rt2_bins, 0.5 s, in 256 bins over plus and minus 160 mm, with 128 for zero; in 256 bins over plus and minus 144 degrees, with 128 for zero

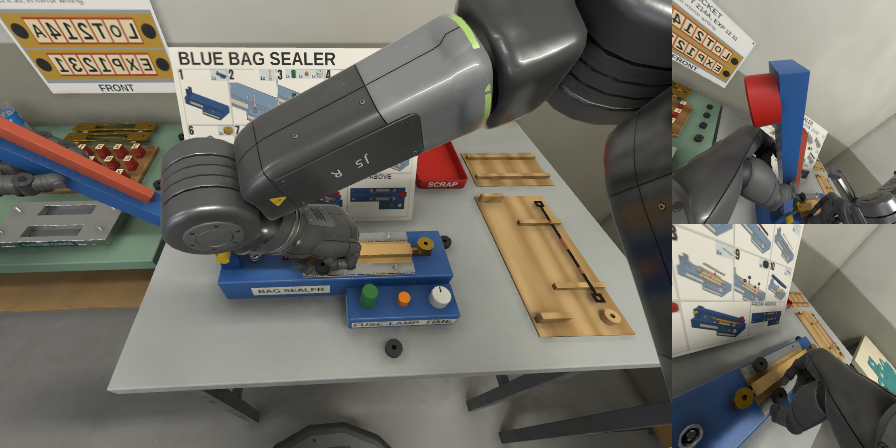R 395 -4 87, 0 0 -100, 45 -89 0, 17, tips 15 24 124, 16 69 125, 6 44 74, -10 41 66, -22 39 60. L 432 270 242, -3 -99 -17, -100 3 0, 16, tips 15 -25 124, 15 -66 126, 6 -45 62, -10 -43 55, -22 -41 51. Base. Head -4 40. Camera 166 -2 447, 64 -6 -77, -7 -100 2

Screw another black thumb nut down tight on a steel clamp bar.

0 127 128 128 128 128 185 210 128 128 128 128 128 128 128 128 128 128 128 128 128 128 128 128 128 128 128 128 128 252 128 128 128 128 128 128 128 128 128 128 128 128 128 128 128 128 128 128 128 128
